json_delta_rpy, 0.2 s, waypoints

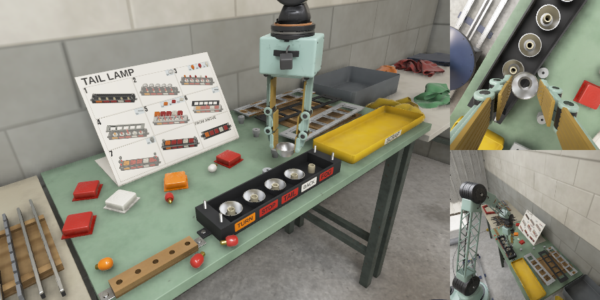R 605 -71 112, 1 1 -100, 96 -26 1, 48. Base. Camera 606 619 444, 19 -86 -46, -98 -19 -5

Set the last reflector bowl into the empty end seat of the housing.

{"arm": {"position": {"x": -25.2, "y": -11.4, "z": 0.1}, "rotation": {"roll": -0.3, "pitch": 0.6, "yaw": -9.6}, "grip": 0.26}, "base": {"forward": 0.1, "left": 0.1, "turn_left": 0.0}}
